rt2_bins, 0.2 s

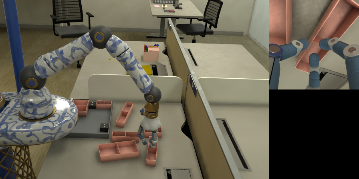R 571 -9 814, 0 0 -100, 100 -7 0, 21, tips 0 -19 147, 16 9 147, -16 9 146. Base. Camera 519 -1142 1664, -2 89 -45, 100 4 4

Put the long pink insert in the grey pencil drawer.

0 127 128 119 128 128 128 235 128 134 126 123 125 126 132 125 126 128 128 128
